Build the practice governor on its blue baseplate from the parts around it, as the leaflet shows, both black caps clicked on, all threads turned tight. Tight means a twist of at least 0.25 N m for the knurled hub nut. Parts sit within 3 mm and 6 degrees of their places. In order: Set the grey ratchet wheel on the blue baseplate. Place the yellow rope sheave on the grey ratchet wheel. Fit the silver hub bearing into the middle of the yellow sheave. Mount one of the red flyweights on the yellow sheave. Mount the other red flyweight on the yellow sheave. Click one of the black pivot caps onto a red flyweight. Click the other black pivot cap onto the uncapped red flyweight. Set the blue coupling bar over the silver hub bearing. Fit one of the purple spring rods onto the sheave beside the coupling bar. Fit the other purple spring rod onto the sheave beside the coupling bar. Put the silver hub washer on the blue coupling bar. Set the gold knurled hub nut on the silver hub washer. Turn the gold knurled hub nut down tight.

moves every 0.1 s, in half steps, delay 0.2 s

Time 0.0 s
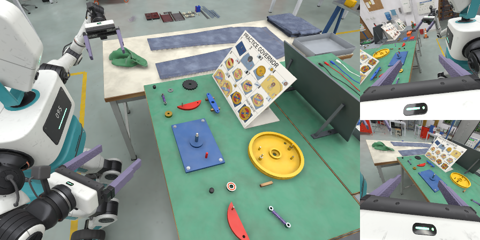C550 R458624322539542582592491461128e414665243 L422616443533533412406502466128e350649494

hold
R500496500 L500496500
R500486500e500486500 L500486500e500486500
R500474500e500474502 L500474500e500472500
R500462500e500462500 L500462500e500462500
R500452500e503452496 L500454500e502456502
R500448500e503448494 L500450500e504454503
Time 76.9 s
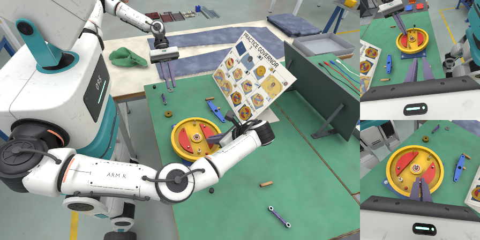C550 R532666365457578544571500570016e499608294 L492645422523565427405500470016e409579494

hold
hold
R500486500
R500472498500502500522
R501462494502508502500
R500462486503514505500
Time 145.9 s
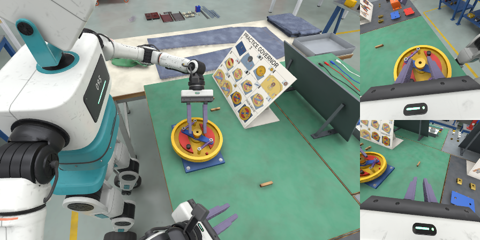C550 R538645289567560543555500416022e429631231 L520660369502564423400500497049e461631467

L500500500512494500500
L500502500518490501500
L500504498526488502500
L500504498530486503500
L502502500532484505500
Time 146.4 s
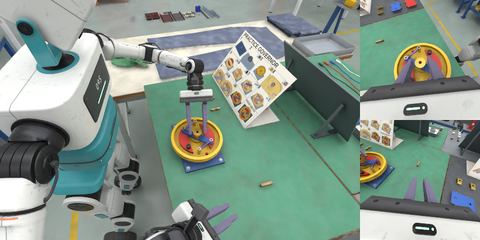C550 R538645289567560543555499416022e429631231 L520661369507575434401500489049e465627466

L502502502532484505500
L500502500530486505500
L500502500529486507500
L502502502529484509500
L501502504531484509500
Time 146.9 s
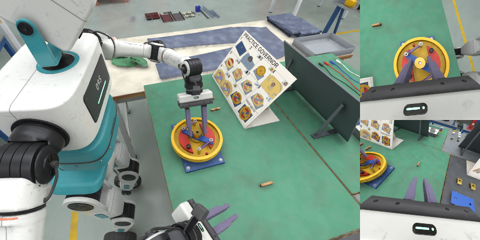C550 R538645289567560543554499416022e429631231 L520662369510591460403500475049e476621457

L499504504531486509500
L499504504529486511500
L497502506529484511500
L497502506527486510500e530466452
L497502506521490509500
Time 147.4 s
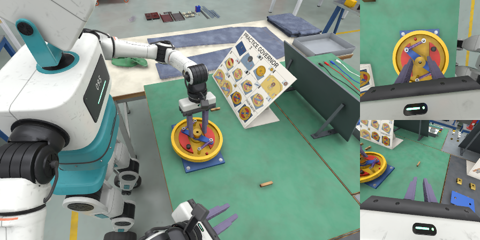C550 R538645289567560543554499416022e429631231 L520662370505599488408500460049e486614444

L499500506515486506500e516468478
L497500504508458503500e511464492
L500500500502428500500
L500500500498416500500
L498500500498414500500
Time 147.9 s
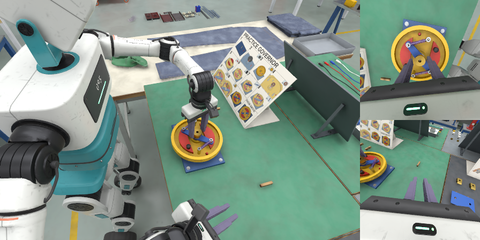C550 R538645289567560543555499416022e429631231 L520663371500600501427501432049e490607438

L500500500500414500500
L500502498500420500500e500500498
L500500498500450500500
L500500500500482500500
hold
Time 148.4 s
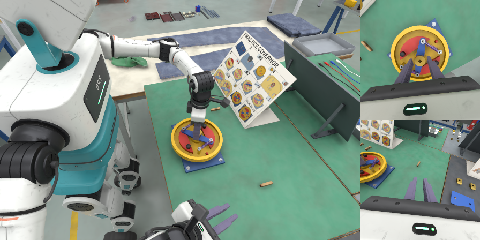C550 R538645289567560543555499416022e429631231 L520663371500600500489500401049e490608438

hold
L500500502500502500460
L500500502500500500460
L500500500500500500460
L500500500500500500461
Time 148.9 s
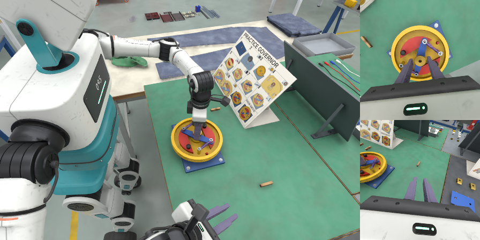C550 R538645289567560543555500416022e429631231 L520663371500600500490500400039e489608438

L500500502500508500500
L500500502500546500500
L500500502500586500500
L500500500500602500500
L500500500500606500500
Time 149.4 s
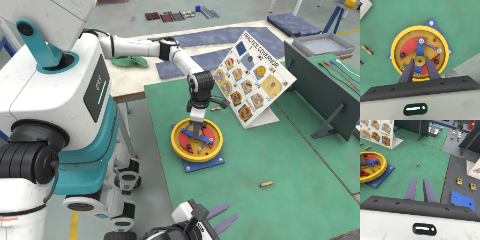C550 R538645289567560543555500416022e429631231 L520663371500600500457500409037e490607439

L500500500500606500500
L500500500500606500500
L498500500500606500500
L498500500500606500500
L498500500500606500500
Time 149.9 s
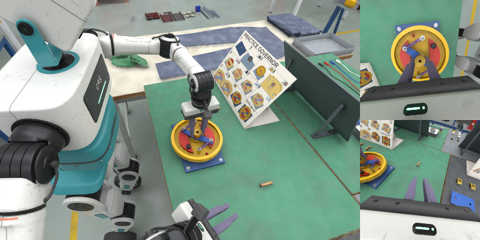C550 R538645289567560543555500416022e429631231 L520663371500600500401500488037e490603439

L496500499500606500500
L496500499500608500500
L496500499500608500500
L496500499500606500500
L496500499500606500500
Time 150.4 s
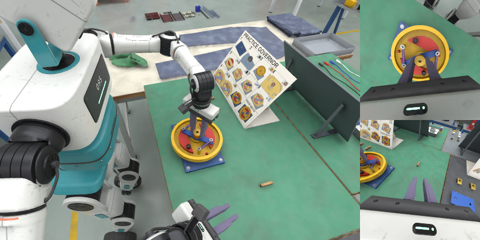C550 R538645289567560543555500416022e429631231 L520663371500600500446500584037e491601440

L494500499500606500500
L494500501500606500500
L494500501500608502500
L494500501500608502500
L493500503500606502500
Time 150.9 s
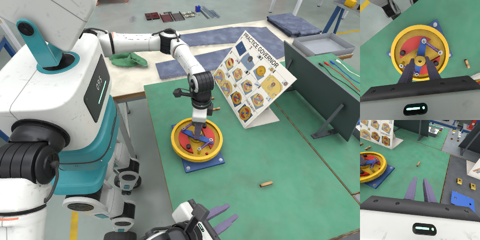C550 R538645289567560543555500416022e429631231 L520663370501600500543500590037e491599440

L495500503502598502510
L495500503502562502500
hold
hold
L498498502500500500500
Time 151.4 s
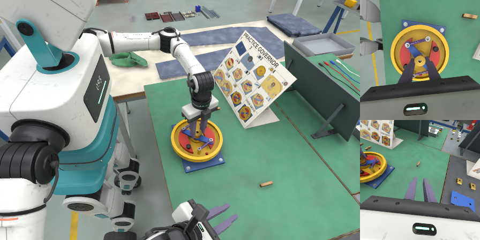C550 R538645289567560543555500416022e429631231 L520663371500600500585500552047e491598440

hold
L500500500500492500500
L500500500500452500500
L500500500500412500500
L500500500500394500500
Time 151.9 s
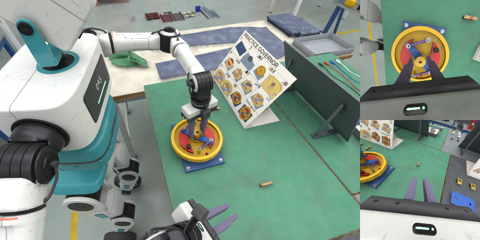C550 R538645289567560543555500416022e429631231 L520663371500600500576500565047e491598440

L500500500500392500500
L500500498500392500500
L500500498500390500500
L500500500500390500500
L500500502500392500500
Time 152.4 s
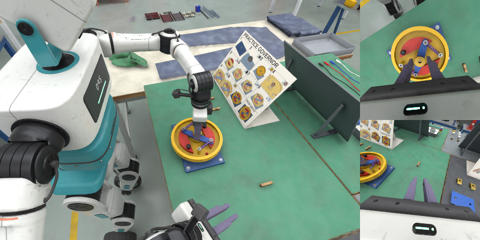C550 R538645289567560543555500416022e429631231 L520663371500600500474500596047e491599440

L500500500500392500500
L500500500500390500500
L500500500500390500500e498516500
L500500500500390500500
L500502500500392500500
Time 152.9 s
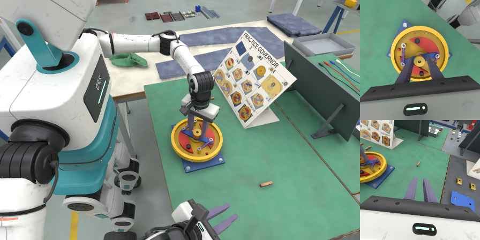C550 R538645289567560543555500416022e429631231 L520663371500600500407500536047e490602439

L502500500500392500500
L500500500500390500500
L500500500500390498500
L500500500500392498500
L500500500500392500500
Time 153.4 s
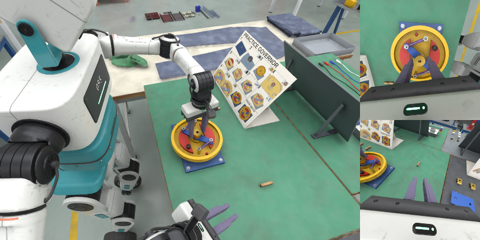C550 R538645289567560543555500416022e429631231 L520663371500600500422500437047e490605439

L500500500500390500500
L500500500500390500500
L498500500500392500500
L500500498500392500500e501502496
L500500500500392500500e502492498
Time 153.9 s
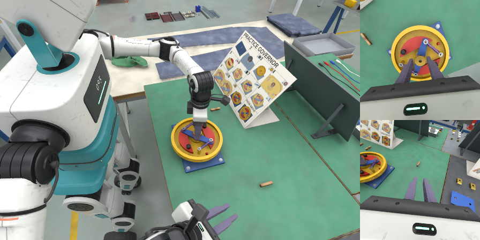C550 R538645289567560543555500416022e429631231 L520663371500600500515500401047e490608439

L500500500500390500500
L500500500500390500500
L500500500500392500500
L500500500500392500500
L500500500500398500500
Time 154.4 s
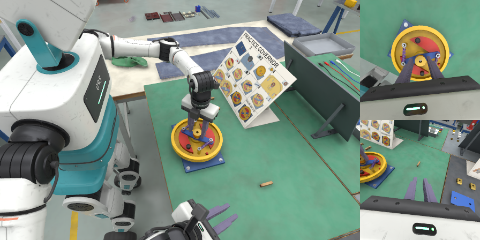C550 R538645289567560543555500416022e429631231 L520663371500600500593500463047e489609438

L500500500500436500500
hold
hold
hold
L500500500500500500460
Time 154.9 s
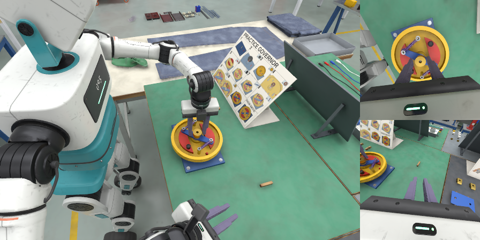C550 R538645289567560543555500416022e429631231 L520663371500600500599500512047e489610438

L500500500500500500460
L500500500500500500460
L498500500500500502463
hold
hold
L498500500500526500500
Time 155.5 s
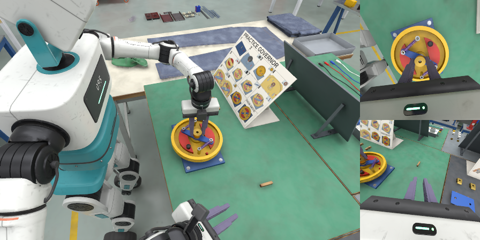C550 R538645289567560543555500416022e429631231 L520663371500600500599500512037e489610438

L498500500502570500500
L498500500502600500500
L498500500500608500500
L496500499500610500500
L496500499502612500500
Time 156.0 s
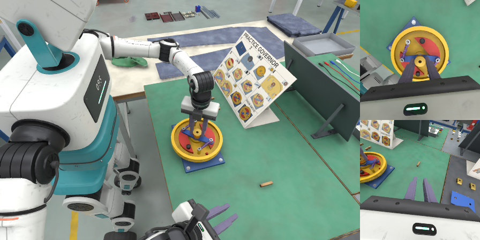C550 R538645289567560543555500416022e429631231 L520663371501600500586500449037e490608438

L496500499502612500500
L496500501502610500500
L496500501502610502500
L496500501502610502500
L496500501502610500500
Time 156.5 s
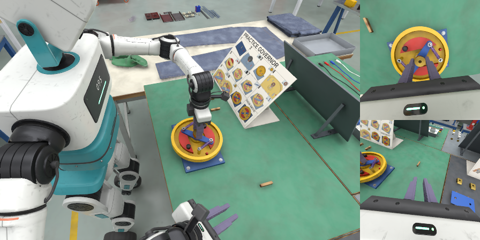C550 R538645289567560543555500416022e429631231 L520663371501600500489500401037e490604439

L496500501502610500500
L496500501502612500500
L495500503504612501500
L497500504504610499500
L497500504502610498500
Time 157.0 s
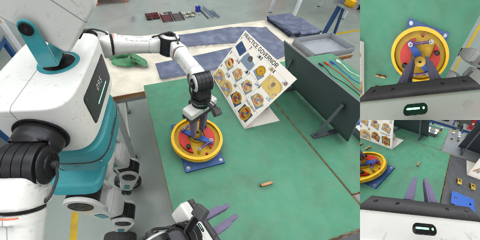C550 R538645289567560543555500416022e429631231 L520663370501600499413500451037e490602440

L497500504502610498500
L497500504502610498500
L497500504502610498500
L497500504500610498500
L498500502500610498500
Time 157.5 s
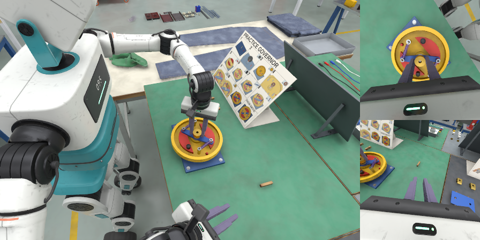C550 R538645289567560543555500416022e429631231 L520663370500600499413500550037e491599440

L500500502500610498500
L500500502500612500500
L500500502500610500500
L500500502500608500500
L500500502500610500500
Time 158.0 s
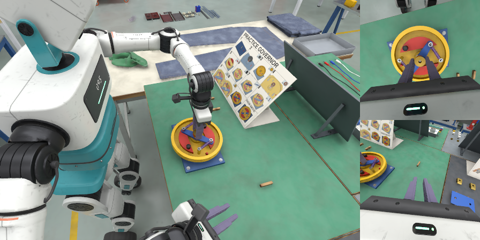C550 R538645289567560543555500416022e429631231 L520663371500600499500501600037e491598440

L498500502500610500500
L498500500500608500500
L498500500500584500510
L498500500500540500500
L498500500500510500500
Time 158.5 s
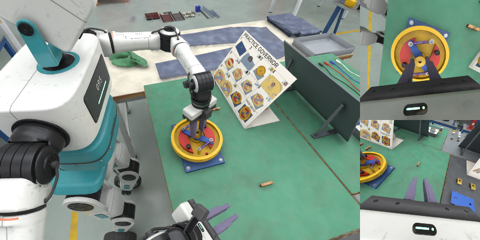C550 R538645289567560543555500416022e429631231 L520663371500600500582500557037e491597440

hold
hold
hold
L500500500500474500500
L500500500500430500500
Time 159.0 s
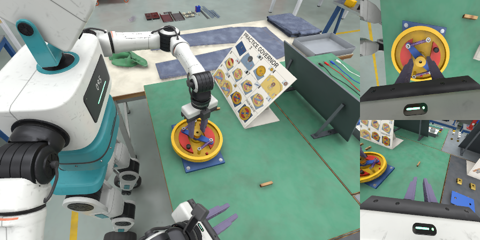C550 R538645289567560543555500416022e429631231 L520663371500600500585500553047e491596440

L500500500500402500500
L500500500500392500500
L500500500500390500500
L500500500500390500500
L500500500500392500500
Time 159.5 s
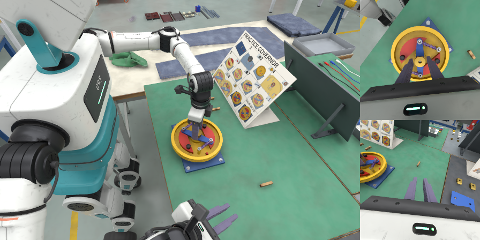C550 R538645289567560543555500416022e429631231 L520663371500600500514500599047e491598440

L500500500498392500500
L500500500498390500500
L502500500500390500500
L502500498500392500500
L500500498500392500500
